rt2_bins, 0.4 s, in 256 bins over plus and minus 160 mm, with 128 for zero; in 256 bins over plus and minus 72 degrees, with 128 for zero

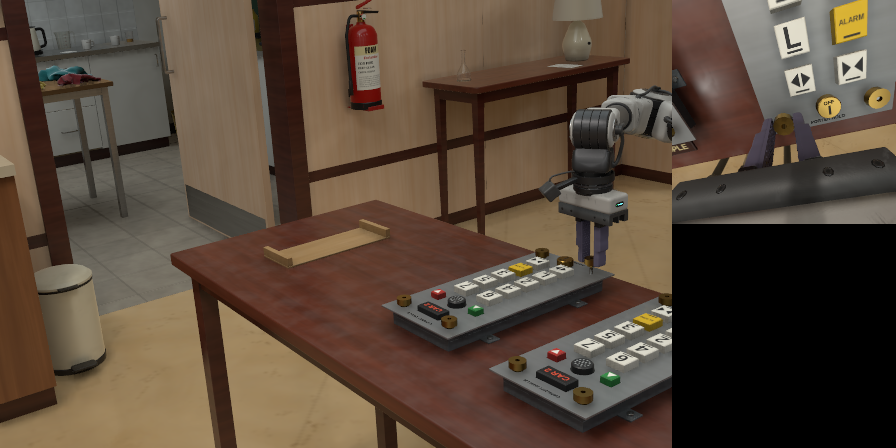R 530 -139 64, -1 0 -100, 23 -97 0, 24. Base. Camera 1336 1007 585, -28 -91 -30, -95 32 -8

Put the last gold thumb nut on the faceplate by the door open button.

0 128 128 120 128 128 128 214 128 128 128
